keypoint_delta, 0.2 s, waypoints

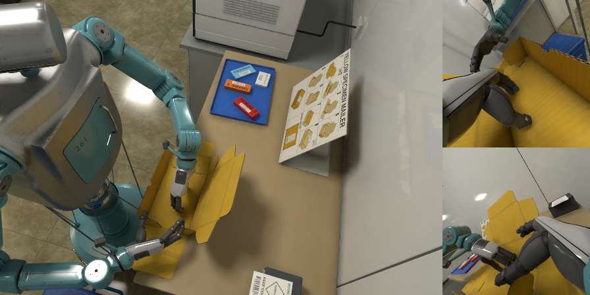R -112 893 312, 27 17 95, 96 -13 -25, 96, tips 15 -12 123, 22 105 124, 4 106 125. L -64 975 416, 11 99 -4, 24 1 97, 62, tips 15 -9 124, 21 -85 125, 4 -87 125. Base. Camera 1843, 6 84 54, 100 -7 0

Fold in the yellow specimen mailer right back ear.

R503512508505499498496501500t500500500i500501500m500500500 L501519502494500486501500515t503493500i500497500m500500500
